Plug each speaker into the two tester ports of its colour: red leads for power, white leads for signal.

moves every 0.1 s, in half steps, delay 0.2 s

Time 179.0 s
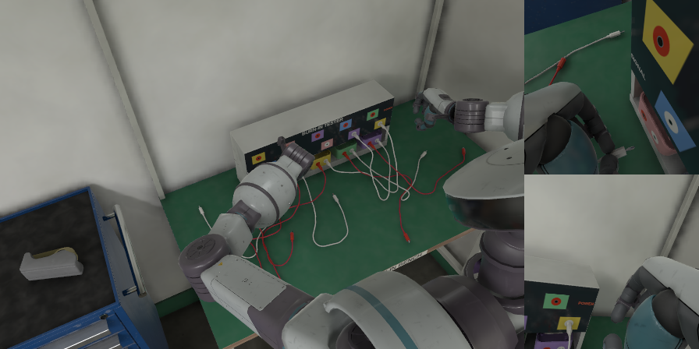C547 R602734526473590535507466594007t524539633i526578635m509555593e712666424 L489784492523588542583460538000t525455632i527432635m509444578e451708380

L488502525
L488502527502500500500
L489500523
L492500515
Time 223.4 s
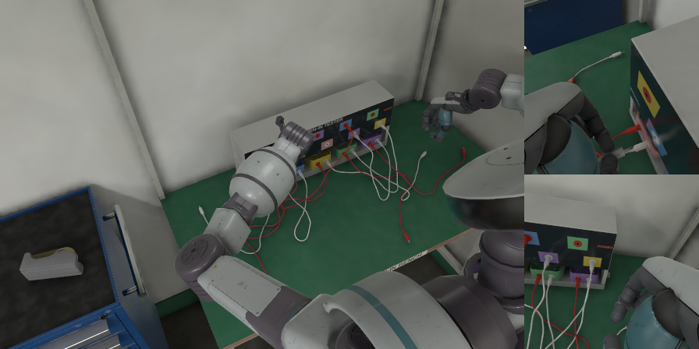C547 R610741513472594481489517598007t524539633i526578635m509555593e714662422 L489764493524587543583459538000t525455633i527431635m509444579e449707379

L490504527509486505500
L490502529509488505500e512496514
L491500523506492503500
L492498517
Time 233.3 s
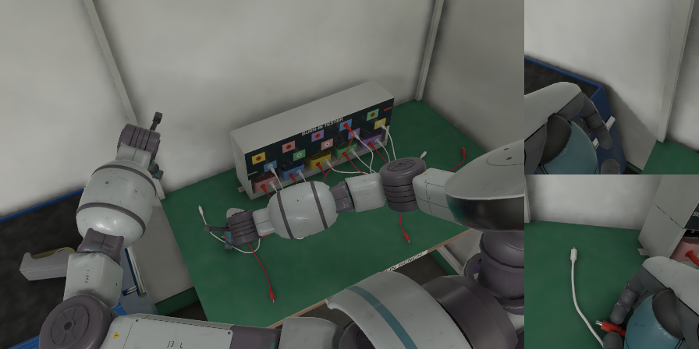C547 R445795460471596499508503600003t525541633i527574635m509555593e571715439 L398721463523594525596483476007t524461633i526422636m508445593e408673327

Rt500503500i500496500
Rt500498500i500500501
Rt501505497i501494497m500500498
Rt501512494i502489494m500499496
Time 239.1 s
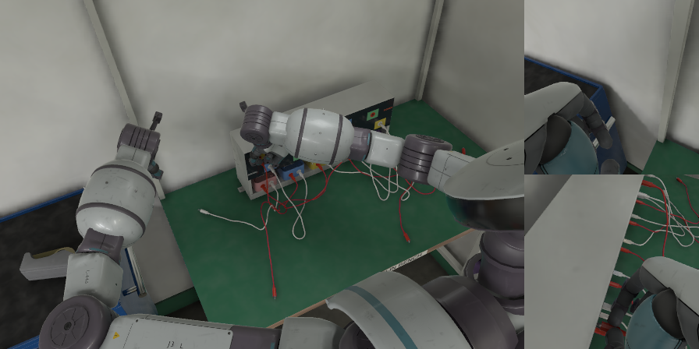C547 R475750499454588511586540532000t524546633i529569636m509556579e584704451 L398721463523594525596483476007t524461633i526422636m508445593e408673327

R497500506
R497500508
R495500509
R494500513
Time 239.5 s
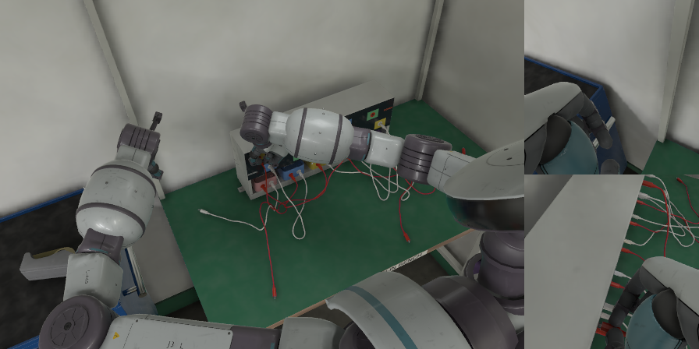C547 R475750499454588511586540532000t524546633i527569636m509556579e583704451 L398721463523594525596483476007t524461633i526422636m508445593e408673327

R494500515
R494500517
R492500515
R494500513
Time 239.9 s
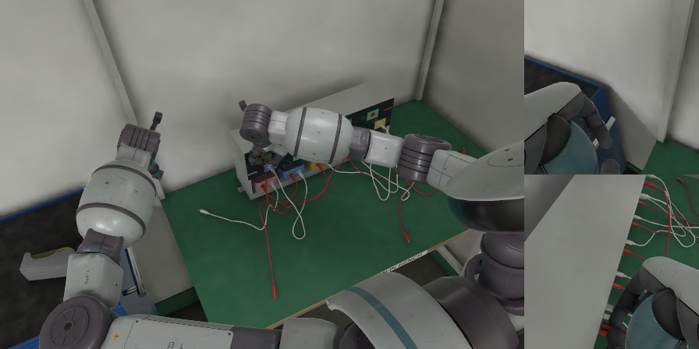C547 R475749500454588511586540532000t523547633i527569636m509556579e583704451 L398721462523594525596483476007t524461633i526422636m508445593e408673327

Rt504515492
hold
hold
R497502504
hold
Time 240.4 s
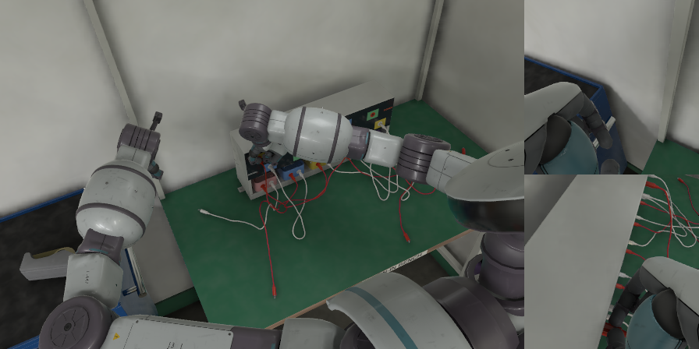C547 R474750500454588511586540532000t523547633i527569636m509556579e582704451 L398720462523594525596483476007t524461633i526422636m508445593e408673327

R497502504
hold
R500502502500500500500
hold
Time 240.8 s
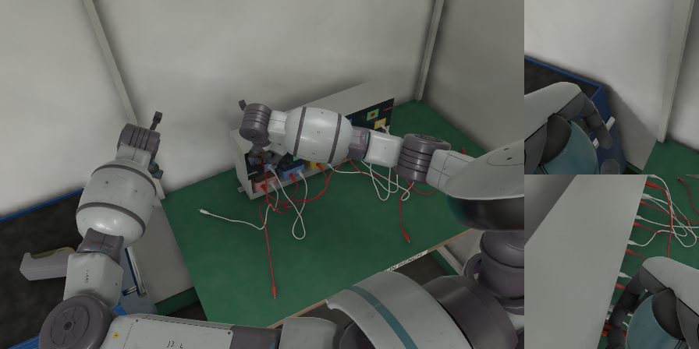C547 R474750500454588511586540532000t523547633i527569636m509556579e582704451 L398721463523594525596483476007t524461633i526422636m508445593e408673327

hold
R498500502
R500500500
hold
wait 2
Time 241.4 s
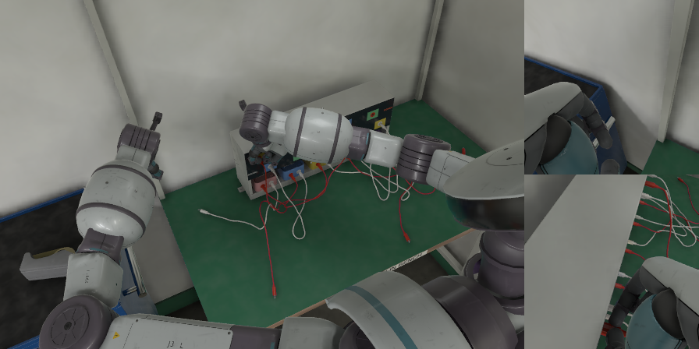C547 R475750500454588511586541532000t524547633i527569636m509556579e583704451 L398721463523594525596483476007t524461633i526422636m508445593e408673327

hold
R497500504t501509496i502491495
R497500508t500501500i500499500
R494500511t500499500i500501500
Rt501499500
Rt501499500
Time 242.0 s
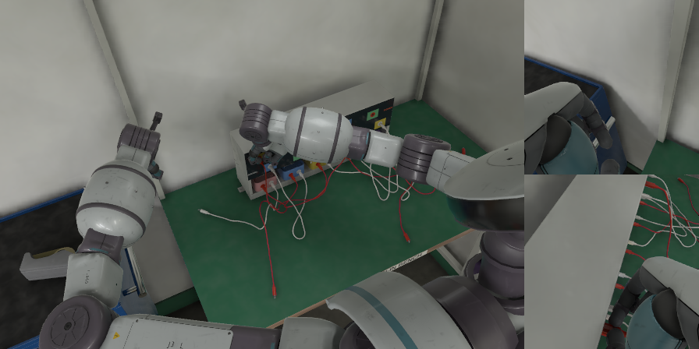C547 R475749500454588511586540532000t522546633i527570636m509556579e582704451 L398721463523594525596483476007t524461633i526422636m508445593e408673327

Rt501499500i500501500
Rt501495500i499504500
Rt502492500i499509499m500499506
Rt501493500i499507499m500500507
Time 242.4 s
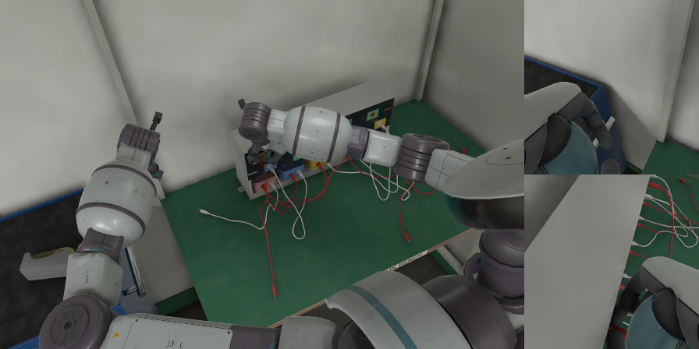C547 R474750502454588511586541532000t523544633i527572636m509556579e582703451 L398721463523594525596483476007t524461633i526422636m508445593e408673327

Rt500497501i499503500m500500507
Rt500501500m499500507
R503498496i500499500m499499506
R503498494t500501500m500499505
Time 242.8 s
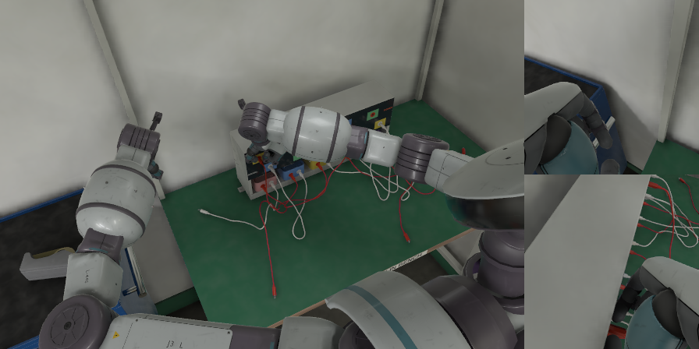C547 R474750502454588511586540532010t524537633i526579635m509555586e582703451 L398721463523594525596483476007t524461633i526422636m508445593e408673327

R503500494m500500502
R503498496m500500501 L504502499500498500500
R505494497m500500501 L514506498500494500500
R507488495 L529510496502488500500
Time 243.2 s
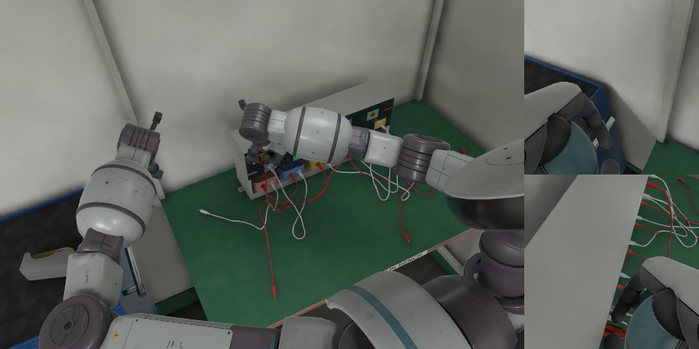C547 R474749500454588511586540532008t524539633i526578635m508554592e582704451 L398721463523594525596483476007t524461633i526422636m508445593e408673327

R509482491 L545514494504478503500
R518474488500500498500 L562522491506468503500
R530468486500502498500 L578532489507458505500
R546468488501504496500 L589540488509450507500e517532539
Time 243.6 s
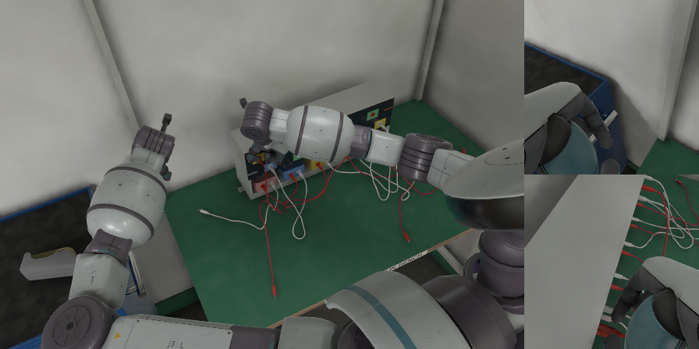C547 R476746499454588511586540532008t524539633i526578635m509554593e584704451 L404723462519594530598485488007t524461633i526422636m508445593e409675327

R564472491501506496500 L594550489509444509500e524540556
R583480502501508494500e566502517 L592554493507444509500e533548569
R602490510501510492500e578502517 L587558498505448509500e542556577
R612496520501510492500e588496518 L572560508503456508500e546554577
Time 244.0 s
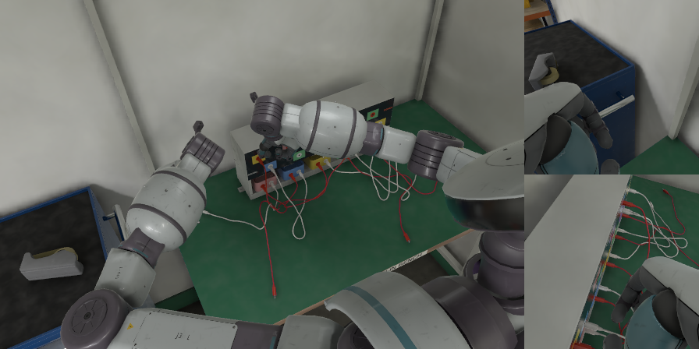C547 R487740497457589514588538530007t524539633i526578635m509554593e591704453 L421731459501591541597489523007t524461633i526422636m508445593e412681334

R617498527501510492500e598484520 L552562519501466506500e547548571
R621502527501510492500e602474520 L528568534501474504500e545542565
R621502527501510492500e603472516 L503574549499482504500e544536559
R621502527501510492500e602474510 L488580557499488504500e543532554
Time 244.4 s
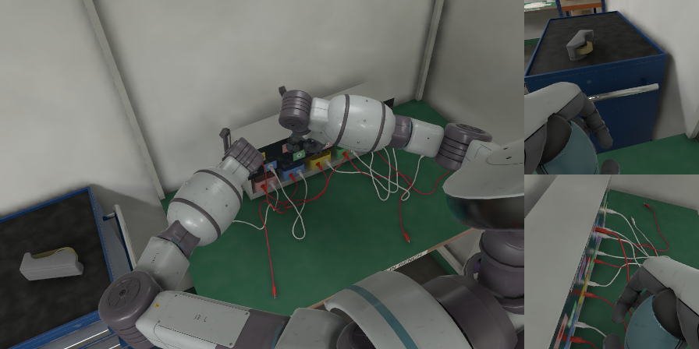C547 R511739501463591518591533524007t524539633i526578635m509554593e610703457 L434744462484590541587493549007t524461633i526422636m508445593e420692349

R621504527501510492500e596478503 L480584558e540530546
R619502529501510492500e593478497 L477586551502496502500e539530540
R619500527501510492500e590480492 L478584541502496500500e538530534
R620502525501512492500e589482488 L483584532e535530527
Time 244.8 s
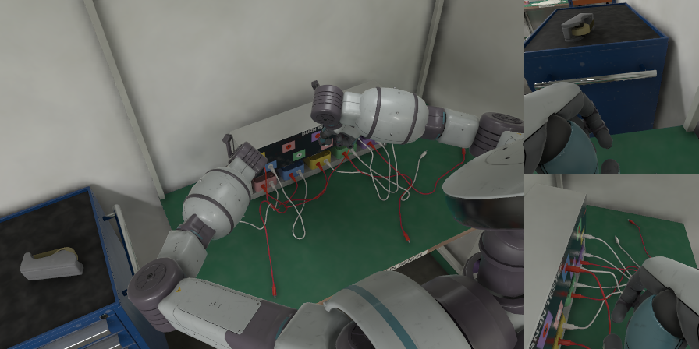C547 R536739507469592523594528518007t524539633i526578635m509554593e631698459 L431761473479590539583495556007t524461633i526422636m508445593e430699360

R622506525501512492500e587486486 L489580523e529530520
R619504527501510492500e583484481 L494572515e526526514
R619502529499510492500e582482479 L494562511e523522511
R619500529501510492500e578478477 L495544509
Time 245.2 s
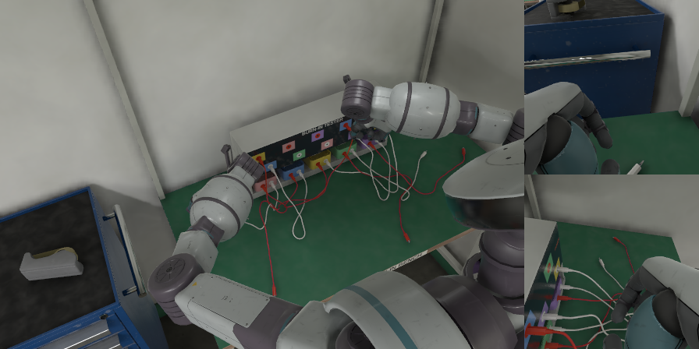C547 R562740513475593526597523510007t524539633i526578635m509554593e651694457 L428778480479590539582494558007t524461633i526422636m508445593e437705366

R619506527501510492500e576480474 L495532503
R619506527501510492500e574478474 L500518502
R619504527501510492500e570478474 L500508500500500502500
R615502526501510492500e564478473
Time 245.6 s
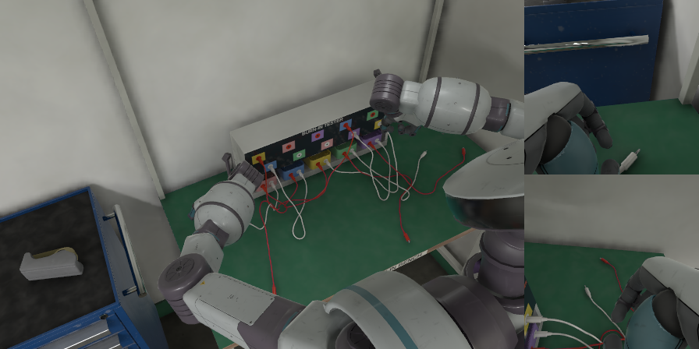C547 R587741519482594528598518503007t524539633i526578635m509554593e668690452 L427787481479589540582494557007t524461633i526422636m508445593e441709368

R610502525501510492500e556478474
R598502522501510492500e546480476
R582504518501510492500e535484481
R561502515501508494500
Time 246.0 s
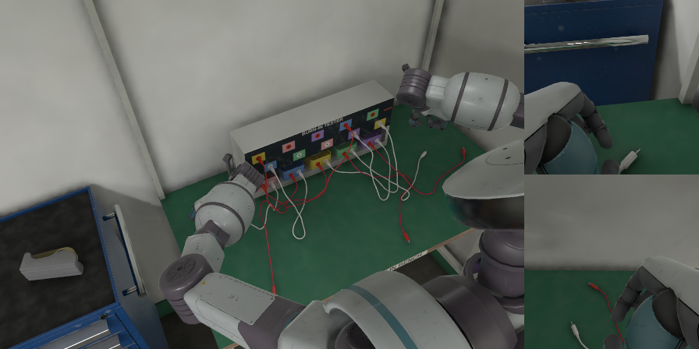C547 R612741524489595529599512497007t524539633i526578635m509554593e682685446 L427787481478589540582495557007t524461633i526422636m508445593e441710369

R537500509501506496500
R520500505
hold
R502500500
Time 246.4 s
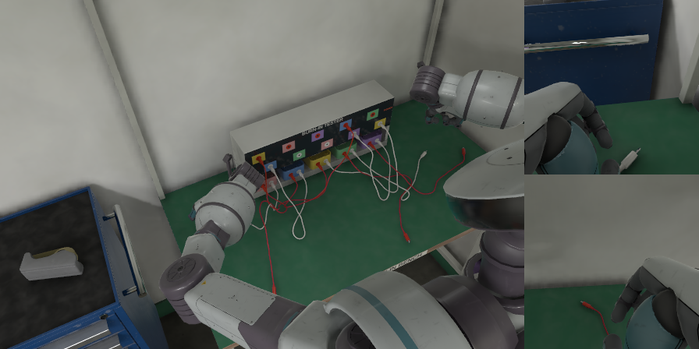C547 R623742527494595530599509491007t524539633i526578635m509554593e687683443 L427787481478589540582495557007t524461633i526422636m508445593e442709369

hold
R500500500
L497502504t500503500i499498499
L493508509
L490516517500498500500i500498500
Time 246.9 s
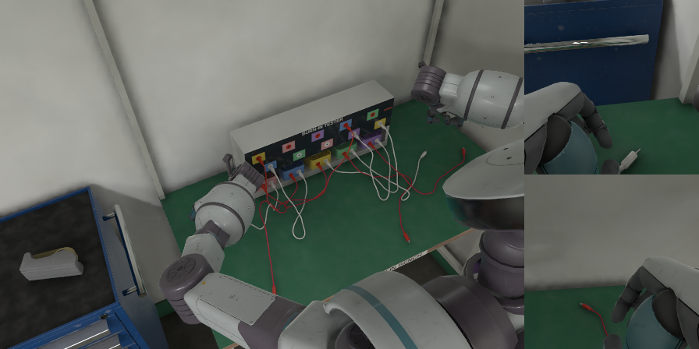C547 R624742527494595530599509491007t524539633i526578635m509554593e688683443 L427787481478589540582495557007t524461633i526422636m508445593e442709369

L485524522
L487526522502498500500
L490526513
L495520505
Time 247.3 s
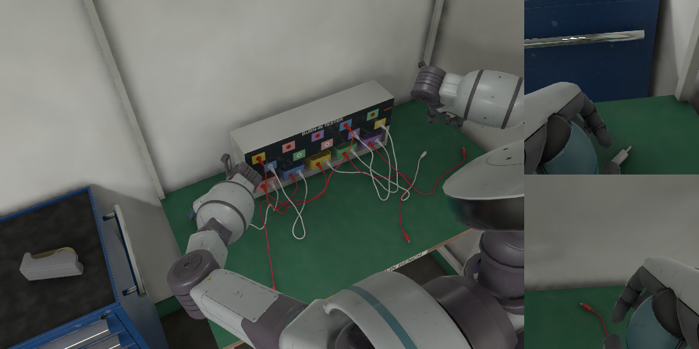C547 R624742527494595530599509491007t524539633i526578635m509554593e688683443 L424791485478589539581495558010t524464633i526420635m508445593e445710372

L498514502
L498506500
L500504500
hold
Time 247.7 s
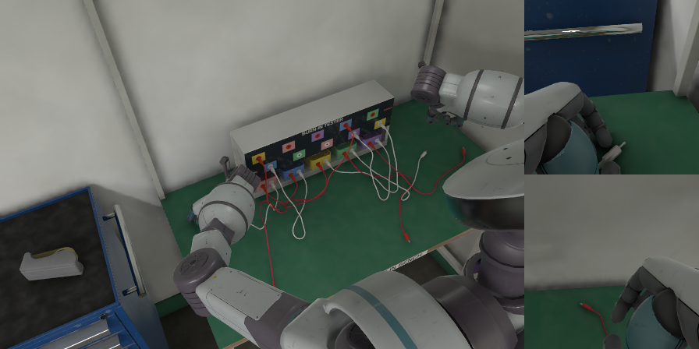C547 R624742527494595530599509491007t524539633i526578635m509554593e688683443 L423795486477589540581494558010t524464633i526420635m508445593e448712374

hold
hold
L502502500500500498500t501497500i500502500
Lt500495500i500504500
hold
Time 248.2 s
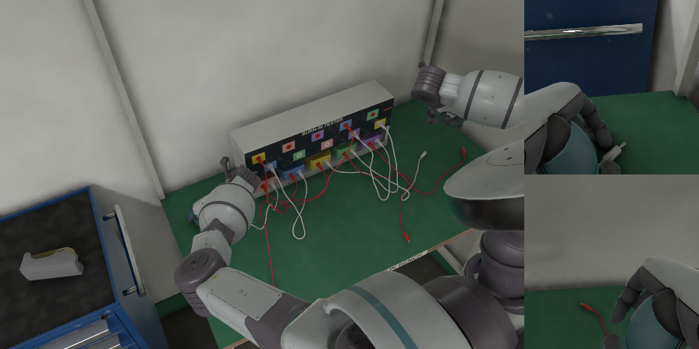C547 R624742527494595530599509491007t524539633i526578635m509554593e688683443 L423795486477589540581495558010t524464633i526420635m508445593e448712374

Lt500497500i500504500
Lt500498500i500504501
Lt500498500i500504501
Lt500497500i500504500
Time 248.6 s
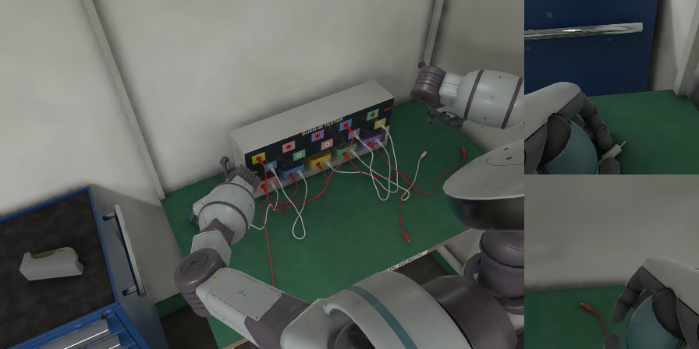C547 R624742527494595530599509491007t524539633i526578635m509554593e688683443 L423795486478589540581494558003t524459633i527425635m508445593e448712374

Lt500496500i501505500
Lt500499499i500502499
Lt501493496i501507496m500500497
Lt502487493i502512492m500501496
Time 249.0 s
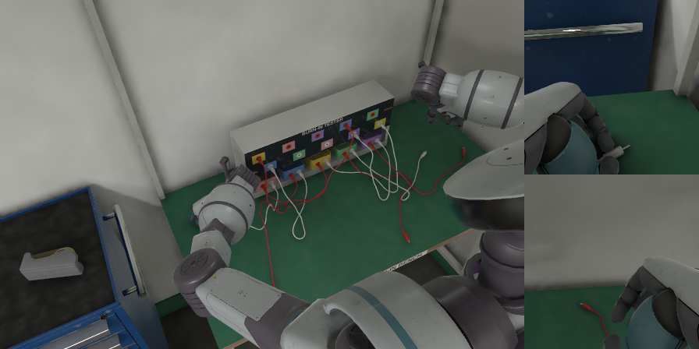C547 R624742527494595530599509491007t524539633i526578635m509554593e688683443 L423795486478589540581494558000t524457633i527429636m508445593e448712374

Lt502487493i502513493m500500496
Lt502490496i502510495m500500496
Lt502495499i501506498m500500496
L498500500m500500496
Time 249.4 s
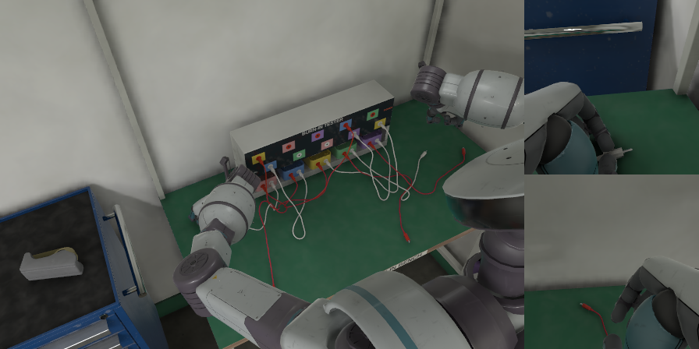C547 R624742527494595530599509491007t524539633i526578635m509554593e688683443 L423795486478589540581494558000t523455631i527431634m508446588e448712374

Lm500500496
Lt502494498m500500496
hold
Lm500499497
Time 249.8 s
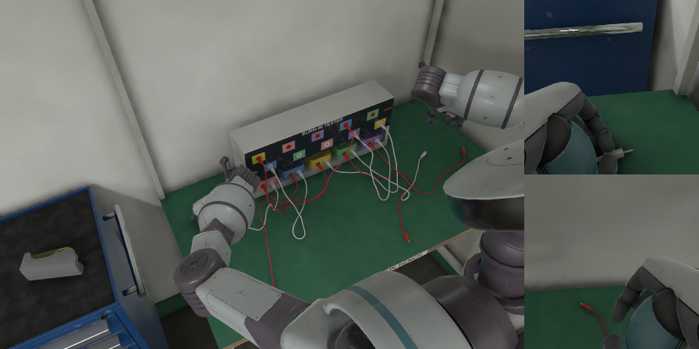C547 R624742527494595530599509491007t524539633i526578635m509554593e688683443 L423795486478589540581494558000t523455632i527431635m508446583e448712374

L500500500
L500498500
L500492500
L503484496
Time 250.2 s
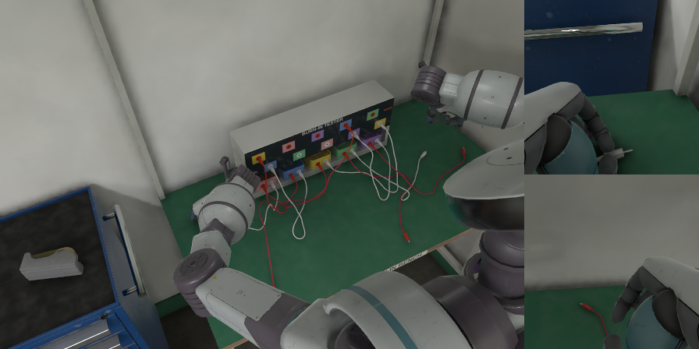C547 R624742527494595530599509491007t524539633i526578635m509554593e688683443 L423795486478589540581494558000t523455632i527431635m508445580e448712374

L507474491
L513464480e472486482
L523452469e463482473
L532444458500502500500t502493497i501506496m500500499e457484460
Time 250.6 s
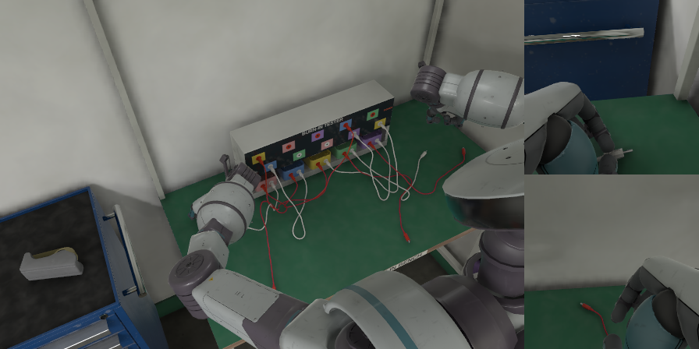C547 R624742527494595530599509491007t524539633i526578635m509554593e688683443 L424791485478589540581494558000t523455632i527431635m508445580e446711372

L546440448500506498500t503492496i502508495e456486451
L555438441499510496500t503490495i502510494e455486447
L561438438499512494500t503488494i502511493e457484447
L568444435499516494500t503487494i502513493e461486448
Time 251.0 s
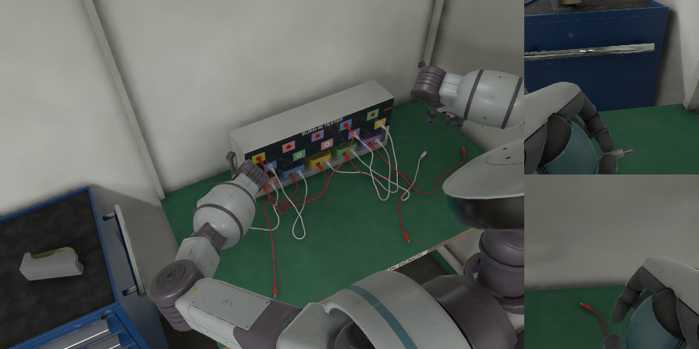C547 R624742527494595530599509491007t524539633i526578635m509554593e688683443 L432779475479589541583493556000t524455632i528431635m508445579e437708364

L571448437499518494500t503485493i503514492e465488451
L575448442499520492500i503514491e471488460
L578454450497518492500e480490471
L582456463497518492500e490492486
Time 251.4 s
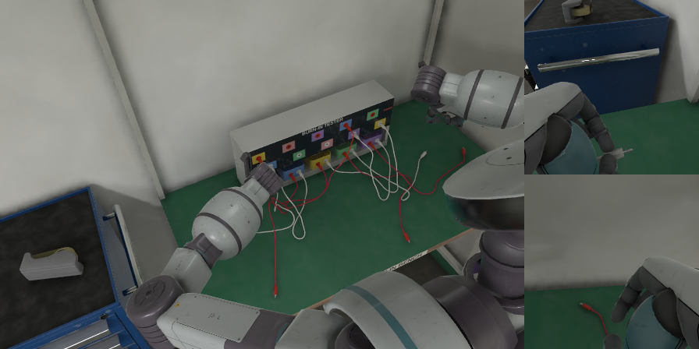C547 R624742527494595530599509491007t524539633i526578635m509554593e688683443 L446766462487589544588490546000t524454632i527431635m508445579e429705353

L590462478497516492500e501498504
L596470493497514490500e513504522
L602474506497514490500e523508538
L607478517497514490500e532512549
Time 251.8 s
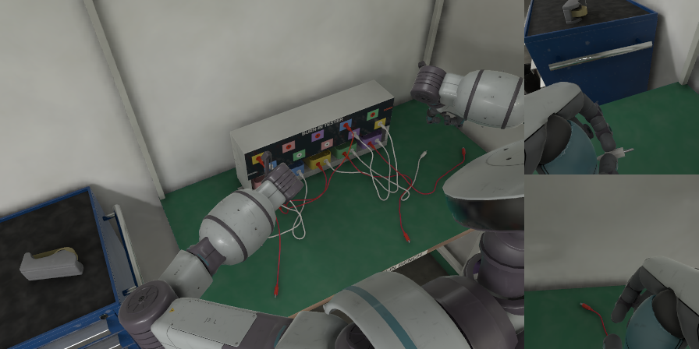C547 R624742527494595530599509491007t524539633i526578635m509554593e688683443 L464758455497590544592485535000t524454632i529431636m508445579e426703350

L608480523499512490500t503489494i500512492e539514556
L605480529499510490500t503491496i500510494m500499499e544512561
L600482534497508490500t502495498i500506496e552512564
L597486544497506490500e557510567
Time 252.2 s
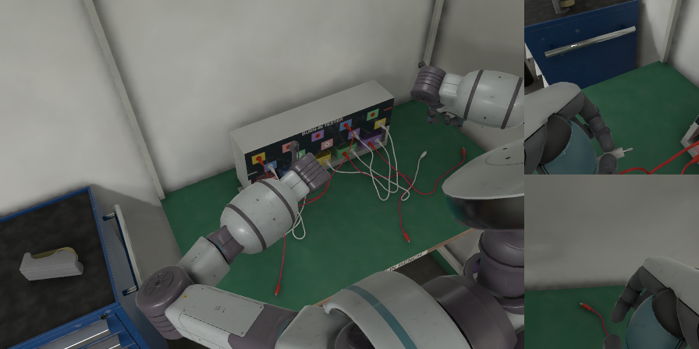C547 R624742527494595530599509491007t524539633i526578635m509554593e688683443 L487753459508590543594479527000t524454632i527431635m509445579e432706359

L593490554497504490500e563508569
L590490561499502490500t502494497i501507496m500500501e567506570
L586492567499500490500t503492496i502508495e571504569
L581492572499500490500t502490495i502510494e573502567
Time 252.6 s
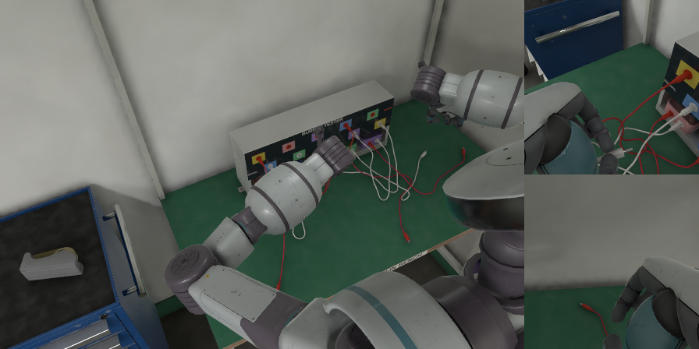C547 R624742527494595530599509491007t524539633i526578635m509554593e688683443 L507750468516590541593473524000t525455633i527431635m508444578e444708373

L576494575499498490500t502489494i502511493e578498565
L569498580499494492500t502487493i502513492e578494563
L560498587499492492500t502486492i503514491e580488562
L550502592501490492500e581486556
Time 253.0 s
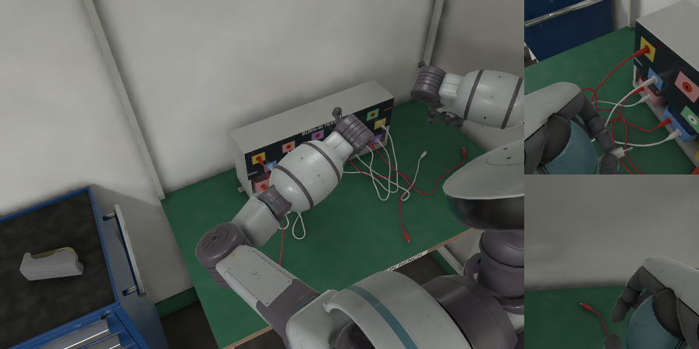C547 R624742527494595530599509491007t524539633i526578635m509554593e688683443 L524749484522589540591467526000t525454632i527431635m508444579e460708387

L542508589501488492500t502486493e578486549
L533520579501488492500e573488541
L525534568501490494500e564494531
L516540557503492496500e551496523
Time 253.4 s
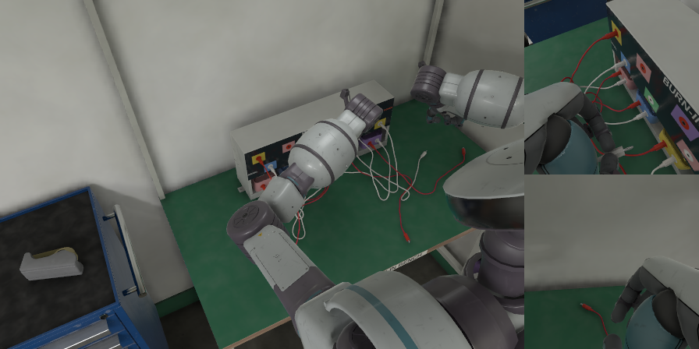C547 R624742527494595530599509491007t524539633i526578635m509554593e688683443 L535750503524588540586462533000t525454632i529431635m508444579e477705400

L510544542502494498500e534488519
L504544527504494499500e516482514
L500534516e505478511
L499528508e501486508
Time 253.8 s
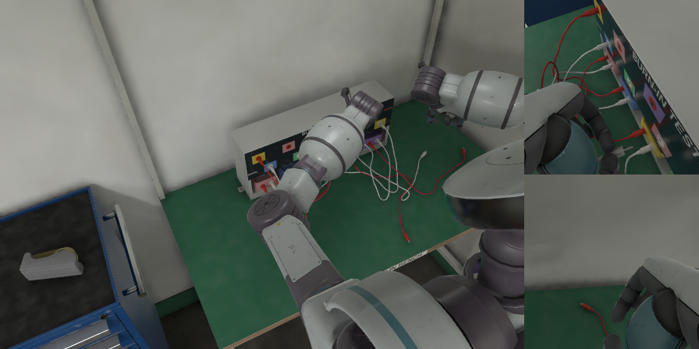C547 R624742527494595530599509491007t524539633i526578635m509554593e688683443 L539759514524588541584460537000t526454632i529431635m508444579e489703406

L499516504500498500500e501492506
Lt502487494i502513492e499496504
L500500502t501491496i500510494m500500499
Lt501496498i498506496
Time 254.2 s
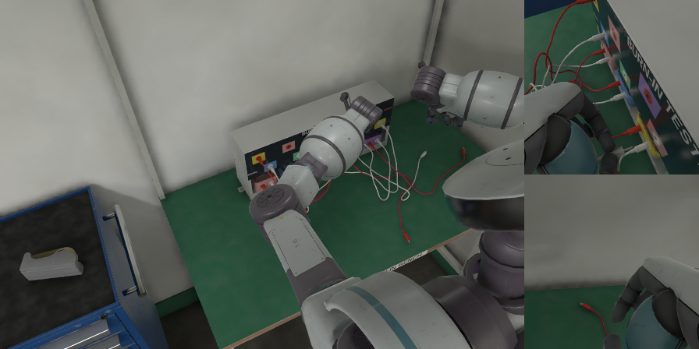C547 R624742527494595530599509491007t524539633i526578635m509554593e688683443 L539764515523587543583459539000t526454632i529431635m508444579e490700408

Lt501495497
Li501506497
hold
hold
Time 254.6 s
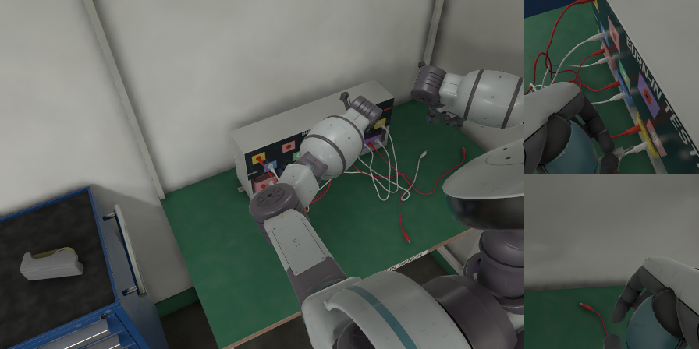C547 R624742527494595530599509491007t524539633i526578635m509554593e688683443 L539763516523587543583459539000t525455633i527431635m508444578e490699408

hold
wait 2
L497502510
L491504519500498500500e509482509
L488504529e510468516
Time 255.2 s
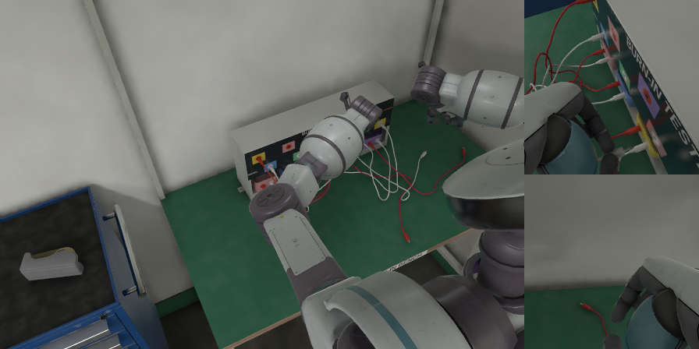C547 R624742527494595530599509491007t524539633i526578635m509554593e688683443 L539764516523587543583459539000t525455633i527431635m508444578e490699408

L486502530502498500500t501494497i501506496m500500501e514472514
L489502523t501492496i501508495e515486510
L492500517t501493497i501507496e511494506
L494500511t501495498i501506497e507496505
